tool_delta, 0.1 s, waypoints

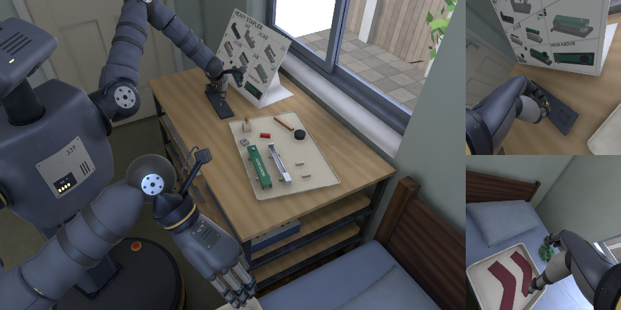R -37 570 305, 0 100 0, 84 0 -54, 96, tips 15 -12 123, 21 106 124, 4 106 125, -13 107 122, -28 104 102. L -64 810 1207, 0 100 -1, -10 -1 -100, 2, tips 15 -35 124, 16 -59 125, 6 -45 63, -10 -43 56, -22 -41 51. Base. Camera 880, -2 69 73, 100 3 0

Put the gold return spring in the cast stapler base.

R500500500 L484484519501500496498t500490497i501509497m500501501r500501500l501500500 B500500500
